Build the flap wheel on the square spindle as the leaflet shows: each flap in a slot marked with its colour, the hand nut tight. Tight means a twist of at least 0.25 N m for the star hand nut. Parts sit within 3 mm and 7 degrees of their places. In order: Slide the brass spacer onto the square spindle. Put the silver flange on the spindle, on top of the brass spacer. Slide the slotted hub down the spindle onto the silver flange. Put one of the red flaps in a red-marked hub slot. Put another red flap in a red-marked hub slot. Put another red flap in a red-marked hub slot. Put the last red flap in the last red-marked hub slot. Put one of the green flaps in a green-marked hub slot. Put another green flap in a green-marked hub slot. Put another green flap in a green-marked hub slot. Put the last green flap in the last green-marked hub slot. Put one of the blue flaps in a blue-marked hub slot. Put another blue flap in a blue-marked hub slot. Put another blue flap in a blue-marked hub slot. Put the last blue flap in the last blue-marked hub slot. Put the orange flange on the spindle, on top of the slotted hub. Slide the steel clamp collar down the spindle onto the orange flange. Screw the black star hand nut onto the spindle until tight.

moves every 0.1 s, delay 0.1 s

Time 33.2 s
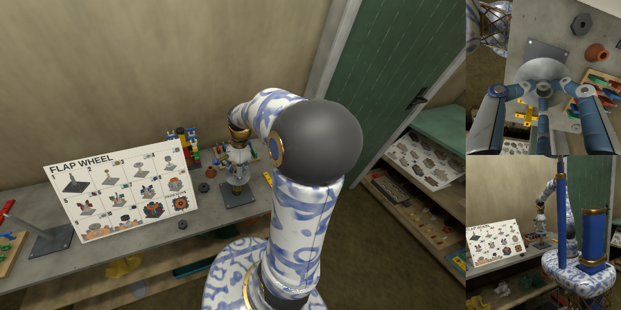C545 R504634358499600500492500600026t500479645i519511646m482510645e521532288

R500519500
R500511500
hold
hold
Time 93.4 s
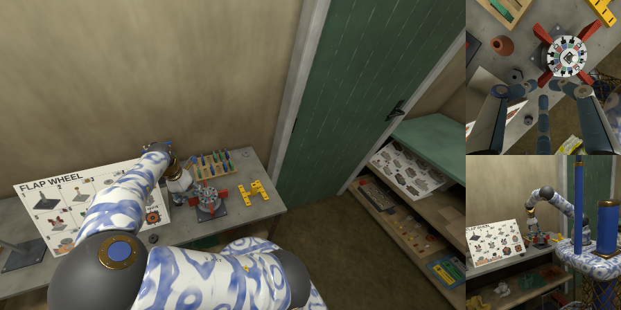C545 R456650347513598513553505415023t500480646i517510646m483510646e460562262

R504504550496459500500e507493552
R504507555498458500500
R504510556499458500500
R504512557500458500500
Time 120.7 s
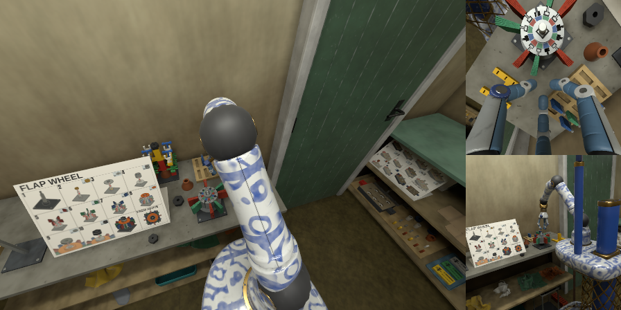C545 R486650373492599489459507591026t500479647i518510647m482510647e496547310

R500508553506547499500
R499509554506547500500
R500510554507547501500
R500512553507547503500
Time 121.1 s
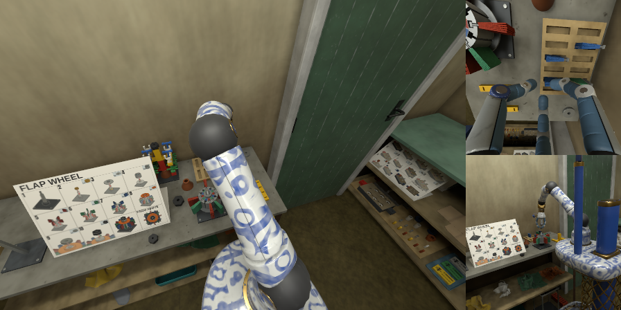C545 R486653395492600501526501597026t500479647i518511647m482510647e488558320

R500514549507547505500
R501516543507545506500
R500519528506538506500
R500521513505529506500e490514502
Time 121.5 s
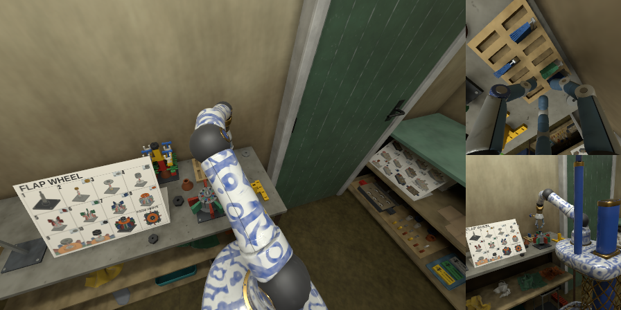C545 R486658416494599515580496559026t500479647i518511647m482510647e485571329

R501517504504516504500
R500511501
R500505500
R500503500
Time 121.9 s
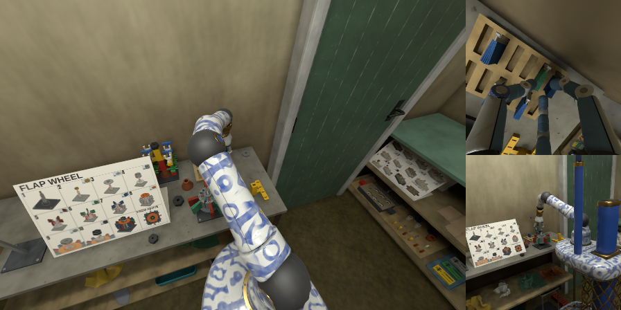C545 R486665420493597521594499535026t500479647i518511647m482510647e482575330

hold
hold
hold
R501510499
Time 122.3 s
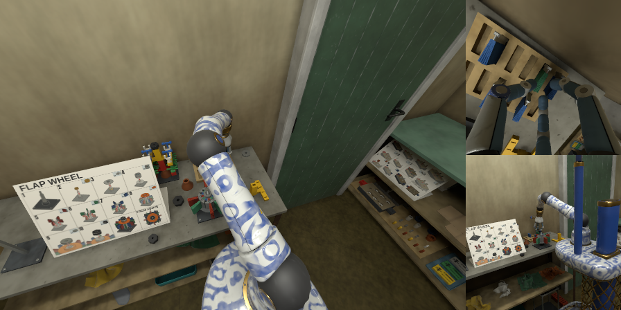C545 R486666420493597522593499535026t500479647i518511647m482510647e482576330

R501519499
R501518500
R500510500t500503500i498499500m503498500
R500505500t500505500i496497500m505497500
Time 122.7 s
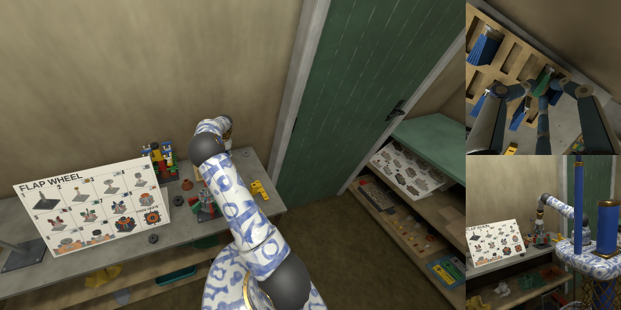C545 R486672420493597522593499536026t500479647i518511647m482510647e482578332

Rt500505500
Rt500504499i495497498m505497498
Rt500512494i485492492m515492491
Rt500519489i477487485m523487484
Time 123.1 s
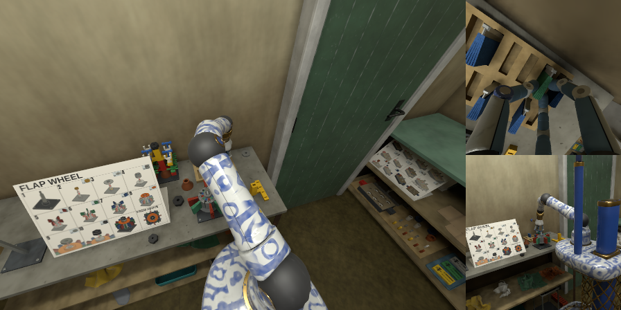C545 R486673420493597522593499536017t500483647i515508646m486508647e482579332

Rt500516491i483489489m518489488
Rt500516492i489489492m511490492
R501495500t500514493i493490494m508490494
R501486500i493489494
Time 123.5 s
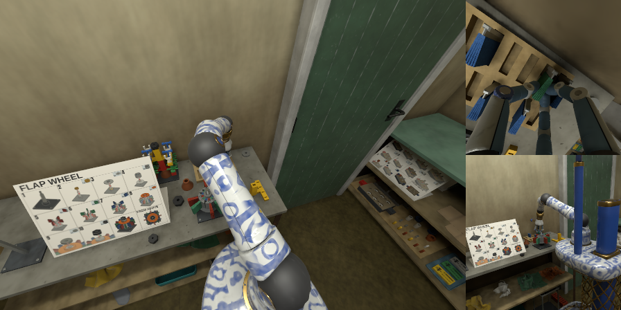C545 R486673420493597522593499536008t500485646i507507643m493507643e482579332

R501476499500495498500i494489494m507489494
R500468500500485495500t500514493i495489495m507490494
R499465499499473492500t500513493m506490495
R498464498499462489500t500513494i496490496m504490496
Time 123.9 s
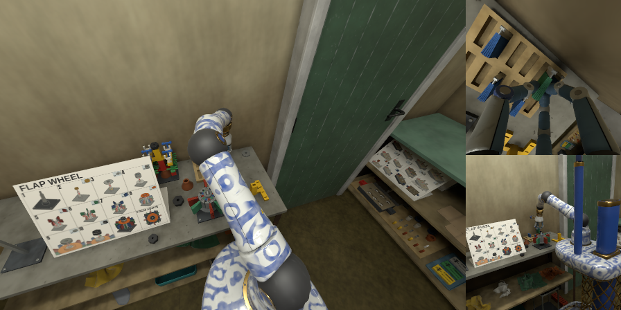C545 R486662420494598521587495549008t500484646i508507644m493507644e483574330

R496466492498455488500t500512494i491493494m509493494e504487493
R493471482497452488500i491494494
R488476474497451488500t500512495i492494495m507493495
R485482467496451489500t500511495
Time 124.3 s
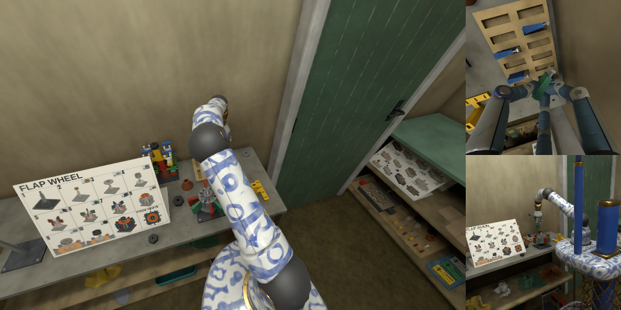C545 R484649414499599515538486592008t500484646i508507644m493507643e485568327

R485486464495452490500i493494496m506493496
R484490463494452490500t500510495i494495496m505494496
R483492462494451491500t500509496i495495497m504494497
R482494461493451492500i496495497m503494497e500484479
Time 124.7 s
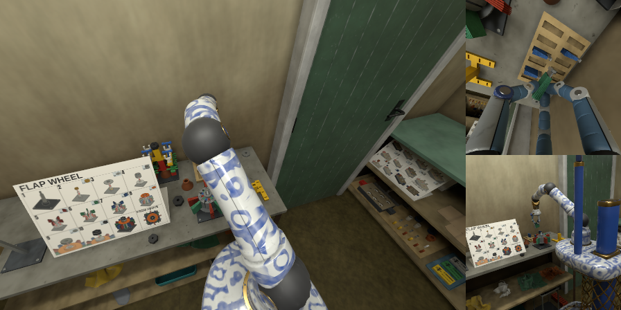C545 R478644400504599510467492594008t500484646i508507644m493507644e485558317

R483495461492451492500t500508496
R482496461491451493500i497496498m503495498
R483496462491451494500m503495498
R483497462490451495500
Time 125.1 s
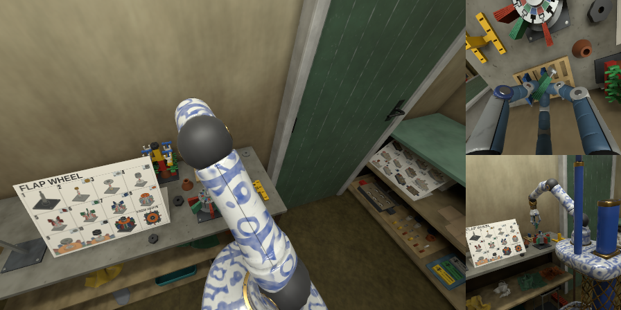C545 R471641384509599504413506549009t500484646i508507644m493507644e487551309

R483498461490451496500
R484500462489452496500
R485501466489452497500
R487504473488452498500e499499497
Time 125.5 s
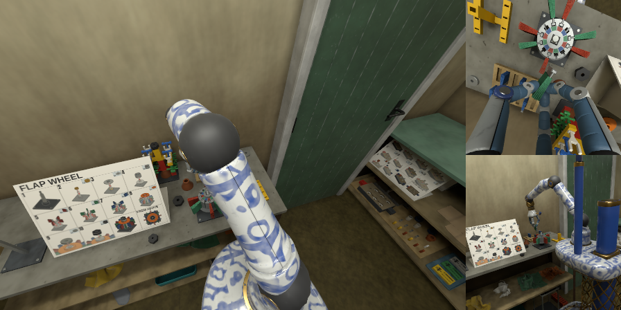C545 R464641368515599498403514479009t500484646i509507644m492507644e489546303

R492509481488456499500
R496513491490464499500
R499514498493476500500
R500512501496489500500
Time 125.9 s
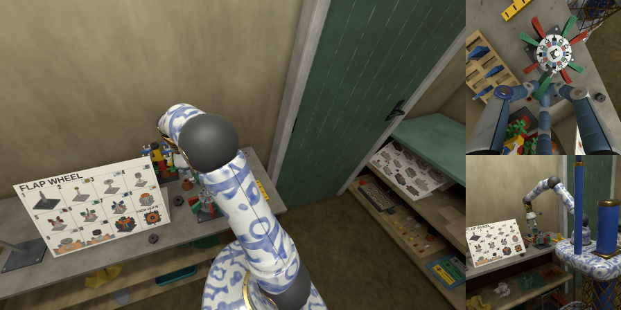C545 R461645361519598492432508427009t500484646i509507644m492507644e489547304

R500508500499497500500
R500504500
hold
hold
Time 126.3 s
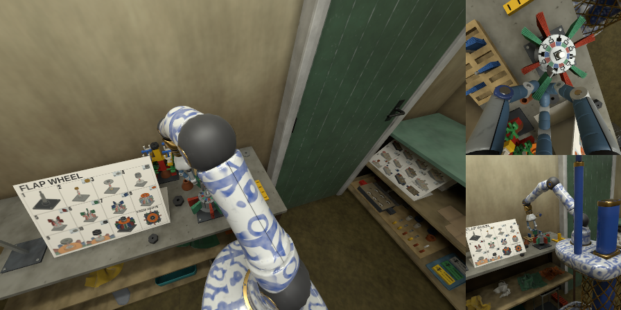C545 R461648361520598492436506423009t500484646i509507644m492507644e488548306

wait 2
R500502501500501500500i496495497m503494497
R500505502499501500500
R500505502499501500500
R500505501
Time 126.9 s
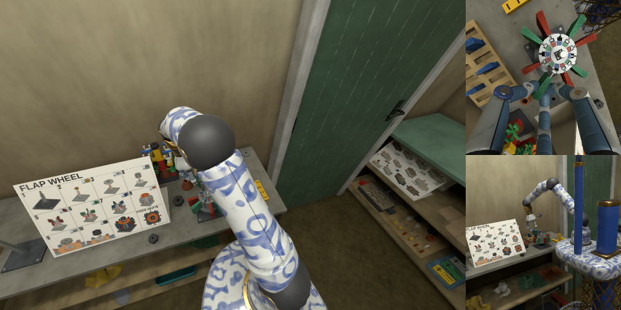C545 R461649362520598491435506424009t500484646i508507644m493507644e488549307

R501506499t500509496i495495497m505495497
R501507499
R500505500
hold
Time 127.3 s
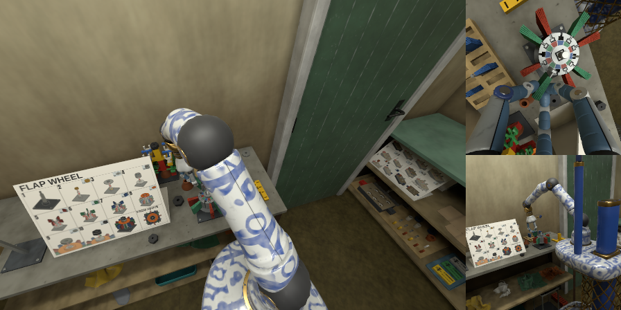C545 R461652362520598490435506424009t500484646i508507644m493507644e487550308

hold
hold
R500508499
R500517499500499500500i496496497m504495497
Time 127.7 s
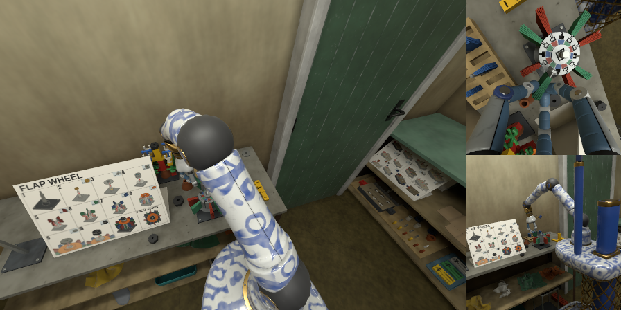C545 R461652362519598491435506424009t500484646i508507644m493507644e487550308

R500521500
R500519500500499500500
R500513500
R500508499
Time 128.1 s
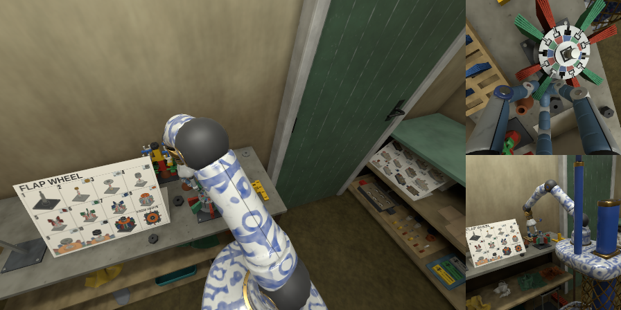C545 R461660361520598490436505423009t500484646i508507644m493507644e485553310

R500504500
hold
hold
hold
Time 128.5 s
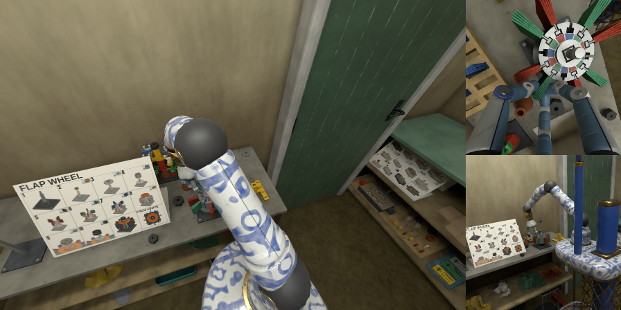C545 R461662361520598491436506423009t500484646i508507644m493507644e484554311

hold
Rt500507497m503495498
Rt500502499i499499499m501498499
R499499501t500499500i501500500m499500500
R498499502t500499500i501501500m499501500
R498498502t500499500i502501500m498501500
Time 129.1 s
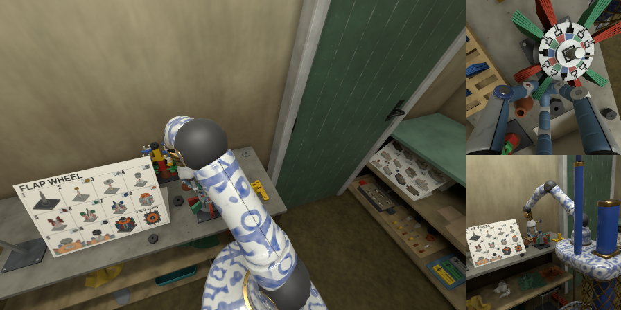C545 R461662362520598491436506423011t500482647i509507644m492507644e484554311

R498495502t500498500i502501500m497501500
R498491502t500495500i505503501m492503501
R498487502t500495500i507503502m491503502
R499485501t500497500i507502502m492503502
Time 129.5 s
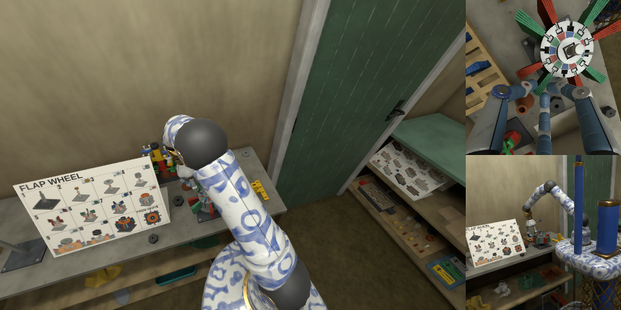C545 R460660362520598491436506423017t500480647i512509644m489509644e484554311

R500484500501501500500t500501500i504500502m497500502
R501484500503510500500i502500501m499500501
R501484500505522500500e500493489
R502488502508535500500m499500500e497495488
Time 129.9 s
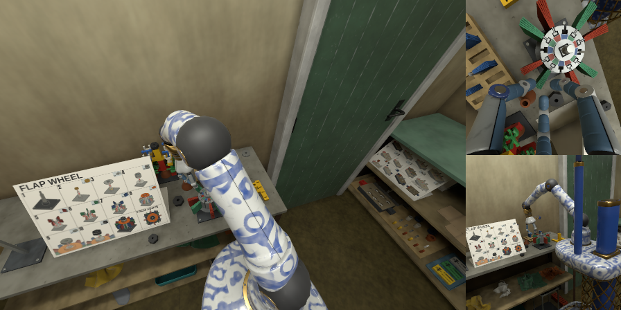C545 R460653363519598492432507427027t500478647i518511647m482511647e486551309

R503492506510543500500
R505495510510548500500
R507498513509549501500
R508501517509549502500
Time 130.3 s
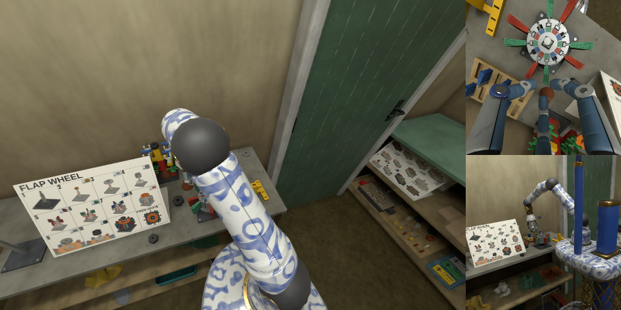C545 R461649365515599495403514478027t500478647i518511647m482511647e485549305

R510503520509548502500
R511504522509549502500e491507502
R512505523508549503500e490508503
R511505524507549504500
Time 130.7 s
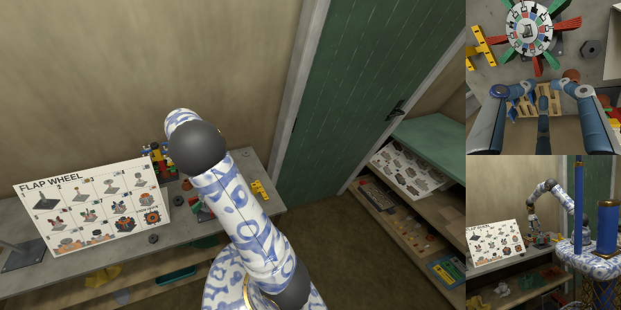C545 R465651373511599499413510549027t500478647i518511647m481511647e483551305

R513506524507549504500
R512507524507549505500
R512507523506549506500
R512508523505548506500
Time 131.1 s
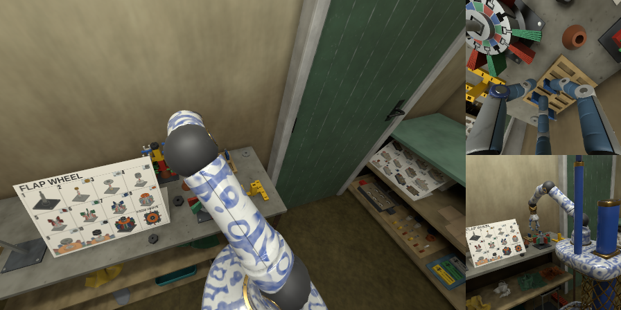C545 R469653383506600504467499594027t500478647i518511647m481511647e480556309

R511509523505549506500e491514509
R510509520504549507500e491515508
R509510516504549508500e492513507
R507511512503548509500e493510504
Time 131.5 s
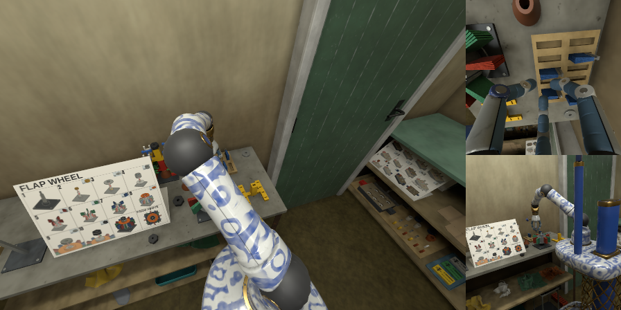C545 R474657392501600508538492592027t500478647i518511647m481511647e477562313

R504512507503547509500
R502512503502540507500
R500512500501530505500
R500510499500516503500
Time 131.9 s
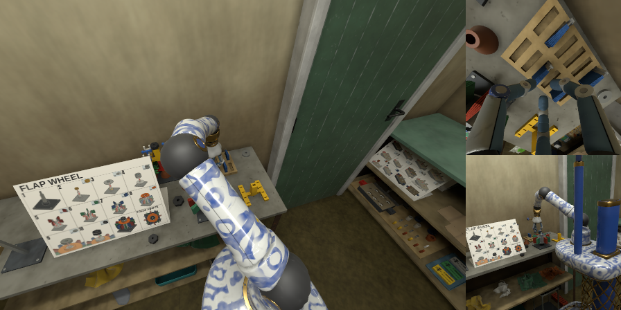C545 R476662396497599513587497549027t500478647i518511647m481511647e473566314

R500508500
R500505500
R500502500501500500500
hold
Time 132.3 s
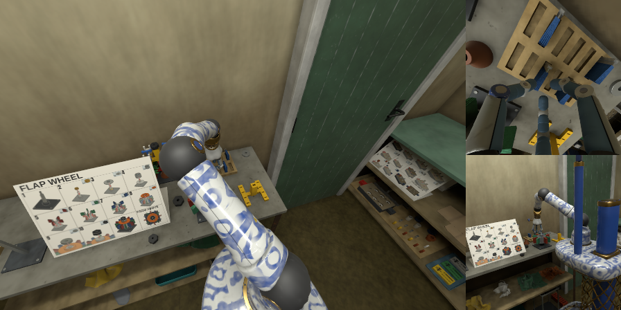C545 R476666396496599513593499536027t500478647i518511647m481511647e472567315

hold
hold
R500510500
R500518500
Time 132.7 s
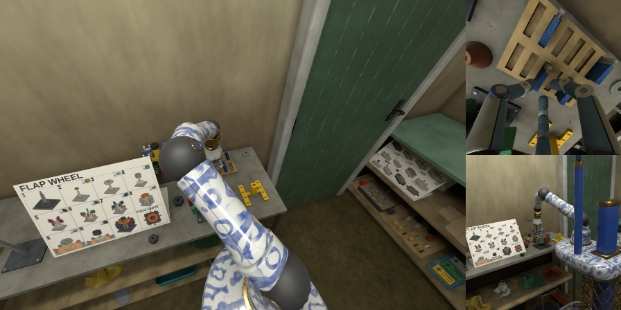C545 R476666396496599514593499536027t500478647i518511647m481511647e472567315

R501516500
R500510500t500503500i498498500m502498500
R500505500t500505500i496497500m504497500
R500502500t500505500i496497500
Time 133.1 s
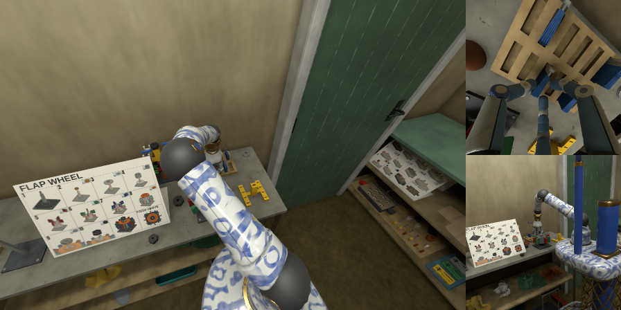C545 R476672396496599514593499536026t500479647i518510647m482511647e472570317

Rt500503498i496498498m504498498
Rt500511494i486492492m514492492
Rt500518491i478488486m522488486
Rt500522488i475485482m524485483
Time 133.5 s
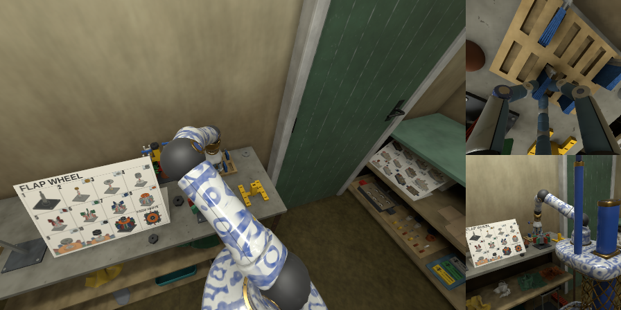C545 R476672396496599514593499536015t500484646i513508645m487508645e472570317

R500498500t500525485i477483481m522485482
R501490500t500522487i483484485m518485486
R501480500500501500500t500520489i486485488m515486488
R500468498500503501500t500518490i489486490m512487490
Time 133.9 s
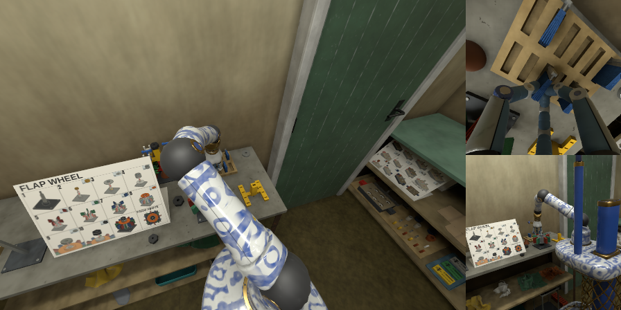C545 R476671396496599514593499536006t500485645i506507643m493507643e472569316

R499459493499505501500i490486491m510487491e502483483
R499458479499507501500t500517491i492486492m509487492e501477472
R498462463499509501500t500516492i493487493m508488493e502471460
R497465452499510501500i493487493m507488494e505468452
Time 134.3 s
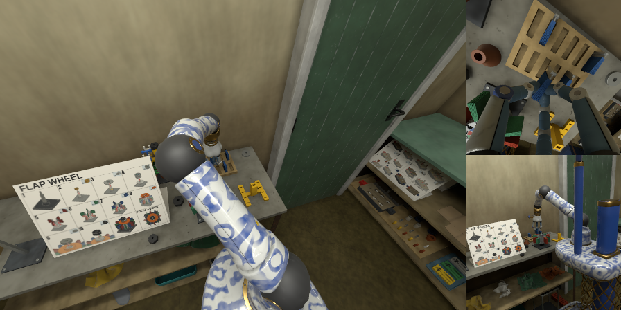C545 R476656392495599514596500529007t500485645i507506643m493506643e473561308

R496468447499510501500i494487494m506488494e509469447
R496471444499510501500t500515492i495488495m504489495e513471445
R496473442498510501500i497489495m503489495e517474444
R496475441498511501500t500514493i498489496m501490497e521478444
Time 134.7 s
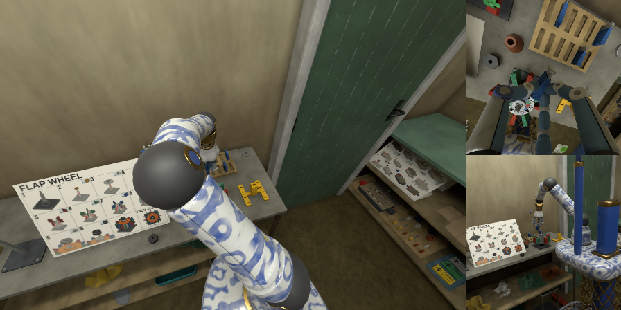C545 R474642371495599515599503515007t500484646i507506644m493506643e477548287

R496478441498511501500t500514493i499490497m500491498e523483444
R496483441498510501500e520490444
R496491444498510501500i500490497m500491498
R497508458498510500500t500514493i500491497m499491498
